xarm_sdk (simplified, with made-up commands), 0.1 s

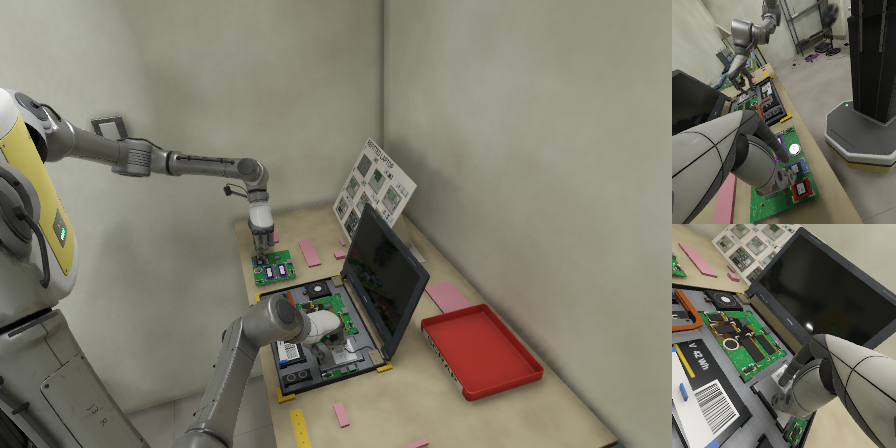R 518 -149 879, 10 2 -100, 98 18 10, 4, tips 16 36 134, 17 66 136, 7 47 80, -11 43 71. L 523 285 903, -12 3 -99, 16 99 1, 4, tips 16 -36 134, 17 -66 136, 7 -47 80, -10 -43 71. Base. Camera 248 -741 1602, 40 76 -52, 86 -50 -6
right.set_servo_cartesian([518.1, -149.1, 878.5, 174.3, -0.1, 100.1])
right.set_gripper_position(36)
right.move_thumb(16.1, 36.0, 134.3)
right.move_index(17.0, 65.9, 135.5)
right.move_middle(7.1, 47.2, 80.4)
right.move_ring(-11.0, 43.5, 71.5)
left.set_servo_cartesian([523.4, 284.9, 903.4, 179.2, -7.3, 171.1])
left.set_gripper_position(37)
left.move_thumb(16.1, -35.7, 134.2)
left.move_index(16.6, -66.0, 135.9)
left.move_middle(7.1, -46.7, 80.2)
left.move_ring(-10.5, -43.2, 71.1)
base.move(0.0, 0.0, 0.0)

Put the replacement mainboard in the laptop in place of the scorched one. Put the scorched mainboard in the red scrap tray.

right.set_servo_cartesian([516.9, -148.9, 868.6, 174.2, -0.1, 100.0])
right.set_gripper_position(106)
right.move_thumb(15.1, 26.9, 135.4)
right.move_index(16.8, 66.2, 135.8)
right.move_middle(7.1, 47.2, 80.5)
right.move_ring(-11.0, 43.5, 71.6)
left.set_servo_cartesian([524.5, 284.3, 902.8, 179.3, -7.4, 171.1])
left.set_gripper_position(39)
left.move_thumb(15.9, -35.6, 134.2)
left.move_index(16.6, -66.6, 135.2)
left.move_middle(7.0, -46.8, 79.7)
left.move_ring(-10.3, -42.9, 70.4)
